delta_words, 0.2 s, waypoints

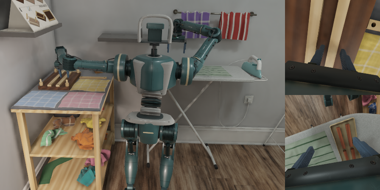R 268 409 1858, 0 100 0, -99 0 10, 110. L -581 610 1797, 0 98 20, 100 1 -1, 44. Base. Camera 660, 1 39 92, 100 -3 0

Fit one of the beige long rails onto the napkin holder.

R right 0 L down 5 near 1 B500500500
